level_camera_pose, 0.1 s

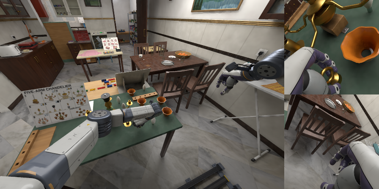R 417 300 406, 2 100 9, 17 -9 98, 26, tips 15 18 124, 15 76 125, 7 43 74, -10 40 66, -21 39 59. L -20 646 410, 0 100 0, 100 0 -2, 21, tips 15 -28 124, 24 -64 125, 6 -64 125, -10 -42 57, -22 -41 51. Base. Head 0 40. Camera 1478, 0 64 77, 100 0 0
R604575352502600509517491598026t500500500i500500500m500500500r500500500l500500500 L495662353500600500600500498021t500500500i500500500m500500500r500500500l500500500 B500500500 E500500

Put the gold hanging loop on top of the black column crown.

R604575352502600509517491598027i500500501l499500500 L495659353500600500600500497006t500487496i499507498m500508497r500499499l500500499
